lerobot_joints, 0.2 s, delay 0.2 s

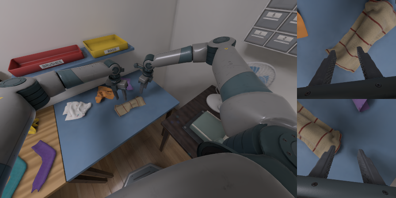R joints 94 40 -110 96 86 -59 19, 678 -213 93, 18 14 -97, 63 -78 0, 55. L joints 85 8 -97 77 87 -81 35, 651 -32 90, 0 0 -100, -56 -83 0, 52. Torso joints 707. Base. Head -23 49. Camera 129 -32 648, 60 -25 -76, -38 -92 0
{"right_j1.pos": 93.5, "right_j2.pos": 40.4, "right_j3.pos": -110.2, "right_j4.pos": 96.4, "right_j5.pos": 85.8, "right_j6.pos": -59.0, "right_j7.pos": 18.7, "right_grip.pos": 43, "left_j1.pos": 85.5, "left_j2.pos": 8.2, "left_j3.pos": -97.2, "left_j4.pos": 77.0, "left_j5.pos": 87.0, "left_j6.pos": -81.3, "left_j7.pos": 35.3, "left_grip.pos": 40, "t1.pos": 706.6, "forward.pos": 0.0, "left.pos": 0.0, "turn_left.pos": 0.0, "pan.pos": -22.6, "tilt.pos": 49.1}

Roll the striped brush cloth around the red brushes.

{"right_j1.pos": 93.3, "right_j2.pos": 33.5, "right_j3.pos": -110.2, "right_j4.pos": 90.4, "right_j5.pos": 88.2, "right_j6.pos": -64.3, "right_j7.pos": 30.1, "right_grip.pos": 43, "left_j1.pos": 85.4, "left_j2.pos": 9.6, "left_j3.pos": -97.9, "left_j4.pos": 76.3, "left_j5.pos": 87.4, "left_j6.pos": -80.5, "left_j7.pos": 48.9, "left_grip.pos": 39, "t1.pos": 705.6, "forward.pos": 0.0, "left.pos": 0.0, "turn_left.pos": 0.0, "pan.pos": -22.6, "tilt.pos": 49.2}
